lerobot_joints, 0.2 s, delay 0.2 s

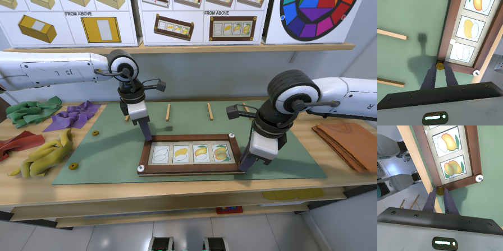R joints 101 50 -96 128 -83 88 12, 348 -179 67, 0 0 -100, 91 -42 0, 23. L joints 105 36 -105 99 -79 82 -7, 470 161 67, 0 0 -100, -92 -40 0, 25. Torso joints 273. Base. Head 0 46. Camera 151 0 444, 70 0 -72, 0 -100 0
{"right_j1.pos": 100.8, "right_j2.pos": 50.2, "right_j3.pos": -95.9, "right_j4.pos": 127.6, "right_j5.pos": -83.2, "right_j6.pos": 87.7, "right_j7.pos": 12.0, "right_grip.pos": 18, "left_j1.pos": 105.5, "left_j2.pos": 36.2, "left_j3.pos": -105.4, "left_j4.pos": 98.6, "left_j5.pos": -78.6, "left_j6.pos": 82.2, "left_j7.pos": -6.7, "left_grip.pos": 19, "t1.pos": 273.2, "forward.pos": 0.0, "left.pos": 0.0, "turn_left.pos": 0.0, "pan.pos": 0.1, "tilt.pos": 45.7}

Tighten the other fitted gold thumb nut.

{"right_j1.pos": 102.6, "right_j2.pos": 50.0, "right_j3.pos": -97.9, "right_j4.pos": 127.6, "right_j5.pos": -82.6, "right_j6.pos": 86.5, "right_j7.pos": 63.6, "right_grip.pos": 0, "left_j1.pos": 104.0, "left_j2.pos": 36.6, "left_j3.pos": -103.3, "left_j4.pos": 98.6, "left_j5.pos": -79.7, "left_j6.pos": 83.6, "left_j7.pos": -55.3, "left_grip.pos": 0, "t1.pos": 273.0, "forward.pos": -0.2, "left.pos": 0.0, "turn_left.pos": 0.0, "pan.pos": 0.0, "tilt.pos": 45.7}
